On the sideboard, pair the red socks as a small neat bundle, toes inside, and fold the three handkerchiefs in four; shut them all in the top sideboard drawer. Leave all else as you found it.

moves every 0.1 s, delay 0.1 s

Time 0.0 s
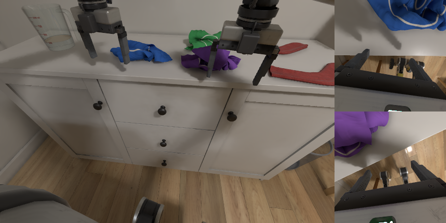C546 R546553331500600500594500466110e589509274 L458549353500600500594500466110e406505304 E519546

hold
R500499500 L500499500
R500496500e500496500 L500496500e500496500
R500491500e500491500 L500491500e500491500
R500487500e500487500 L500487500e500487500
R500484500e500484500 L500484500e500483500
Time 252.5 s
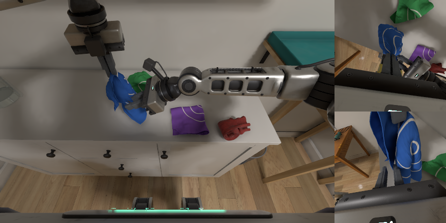C554 R469589321414550506507500600017e585548298 L462566330500600500599500515002e400517292 E500554

hold
hold
hold
hold
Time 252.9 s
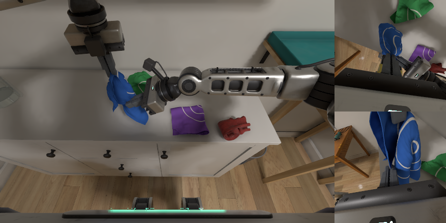C554 R469589321414550506507500600002e585548298 L462566330500600500599500515002e400517292 E500554

hold
hold
hold
hold
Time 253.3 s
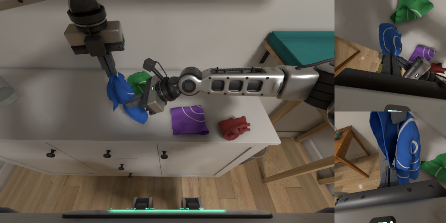C554 R469589321414550506507500600002e585548298 L462566330500600500599500515002e400517292 E500554

hold
hold
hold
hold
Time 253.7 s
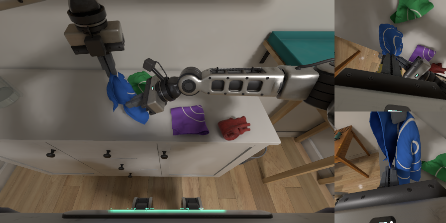C554 R469589321414550506507500600002e585548298 L462566330500600500599500515002e400517292 E500554

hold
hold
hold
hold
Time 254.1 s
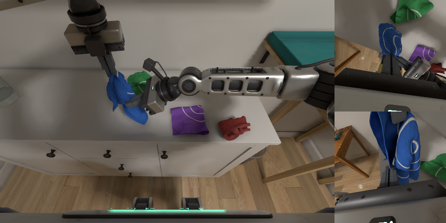C554 R469589321414550506507500600002e585548298 L462566330500600500599500515002e400517292 E500554

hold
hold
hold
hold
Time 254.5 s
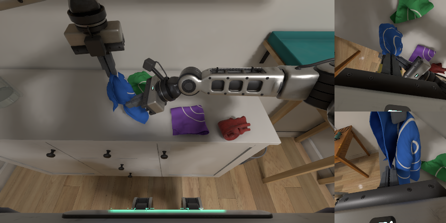C554 R469589321414550506507500600002e585548298 L462566330500600500599500515002e400517292 E500554

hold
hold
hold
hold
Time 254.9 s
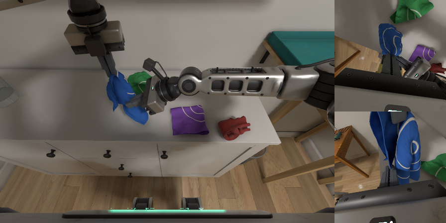C554 R469589321414550506507500600002e585548298 L462566330500600500599500515002e400517292 E500554

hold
R501499500 L499500500500501500500
R504493500500500498500 L496503499500503500500
R506486501500500496500 L492506499500505500500
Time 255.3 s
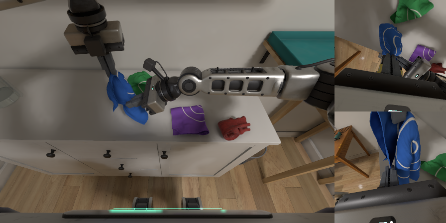C554 R470589320414550506507500600002e585548298 L462566330500600500599500514002e400517292 E500554

R508482501500500495500 L490507499500506500500
R508482501500500495500 L489507499500506500500
R508482500500500496500e504480502 L490507498500506500500
R508482501499500496500 L490507498500506500500
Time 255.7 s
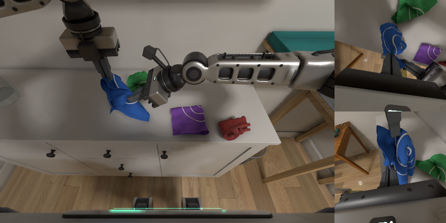C554 R473581321417556506507500600002e587542299 L457569329500600500600500506002e397519290 E500554

R508482501499500495500 L490507499500506500500
R507484501500500495500 L490507499500505500500
R505490500 L493505499500503500500
R502496500
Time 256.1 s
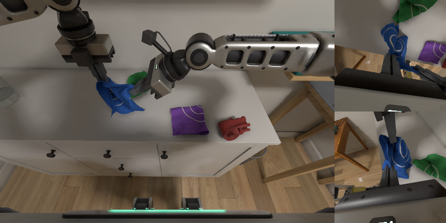C554 R476574321421561506507500600002e589534300 L454573329500600500600500498003e394521288 E500554

hold
hold
hold
L499500500500500501537
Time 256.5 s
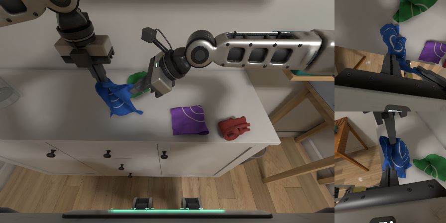C554 R476574321421562506507500600002e589533300 L453573328501600500600499497003e394521287 E500554

hold
hold
hold
hold
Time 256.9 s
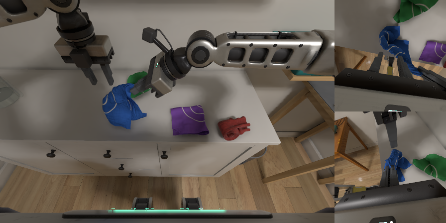C554 R476574321421562506507500600002e589534299 L453573328500600500600500497040e394521287 E500554

hold
hold
R502496500500500498500 L495498500502506499500
R504492500499500496500 L490497500504512498500
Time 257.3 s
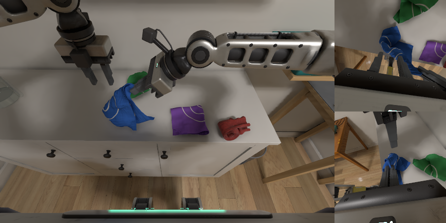C554 R476574321422562506507500600002e589534299 L453573328500600500600500496040e394521287 E500554

R505490500500500495500 L487496499506514498500
R505491500500500495500 L487497499506514499500
R505491500500500495500 L487497499505514499500
R505490501499500496500 L487497499505514498500
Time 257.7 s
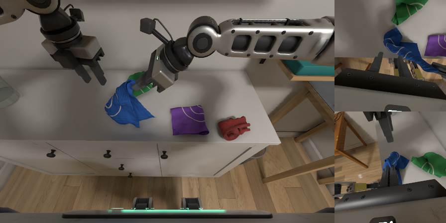C554 R479570321426567505507500600002e589529300 L448571328503600508597499476040e389522282 E500554

R505490501500500496500 L487496499506513498500
R505491501500500495500 L487496499506513499500
R505491500500500495500 L487497499505514499500
R505491500499500495500 L487498499505514498500
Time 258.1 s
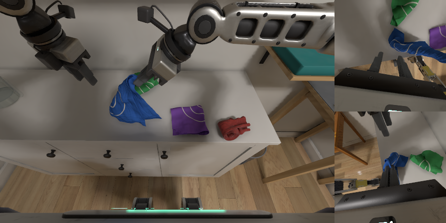C554 R481566322431572505507500600002e588525300 L442570328508598515590500457040e383523275 E500554

R504490500499500496500 L491500499505513496500
R503490501500500496500 L494503499505513493500
R502490502500500496500 L495506499505513492500
R502490502500500496500 L495506499505513491500
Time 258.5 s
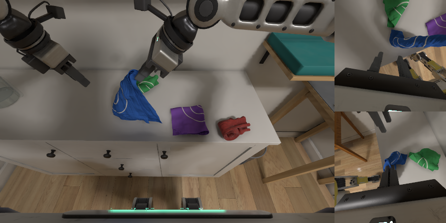C554 R482562322436576505507500600002e588521300 L438570328519596520579497439040e378525266 E500554

R502490501500500496500 L495506499505513491500
R502490501500500496500e496488500 L495506499505513492500
R502491501500500496500e495488500 L495506499505513492500
R503490502499500496500e496491500 L495505499505513492500
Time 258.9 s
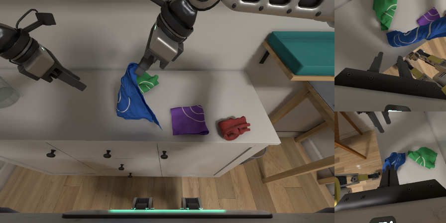C554 R483557322440580505507500600002e586517300 L436573327535591522565493425040e375527258 E500554

R503490501499500496500e496491500 L496506499505513491500
R502490501500500496500 L496506499505513491500
R502491501500500496500 L495506499505513492500
R502490501500500496500 L495505499505513492500
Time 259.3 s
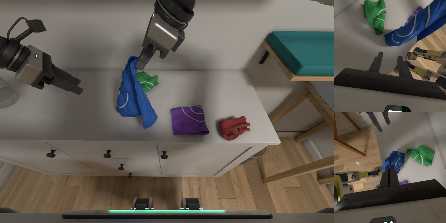C554 R484553323445584504507500600002e584512300 L434575327551584520549491413040e373528252 E500554

R503490501500500496500 L495506499505513492500
R502490501500500496500 L495506499505513492500
R502490501500500496500 L496506499505513492500
R502490502499500496500 L496506499505513491500
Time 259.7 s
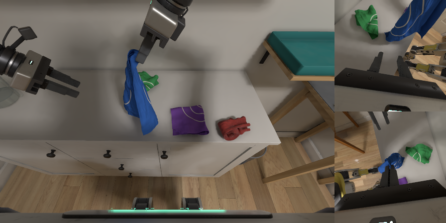C554 R485549323450587504507500600002e582509300 L432578326564576514530493405040e373530251 E500554

R503490502499500496500 L496506499505513491500
R502491501500500496500 L495506499505513492500
R502490501500500496500 L495506499505513492500
R502490501500500497500 L496505499505512492500
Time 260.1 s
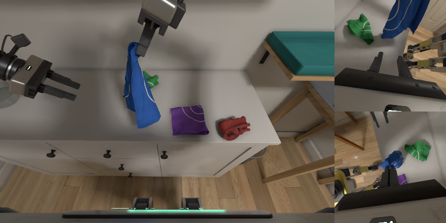C554 R486545324456590503507500600002e579506300 L430580326575566506511497401040e373532253 E500554

R501494501500500498500 L498503499503508495500
hold
hold
hold
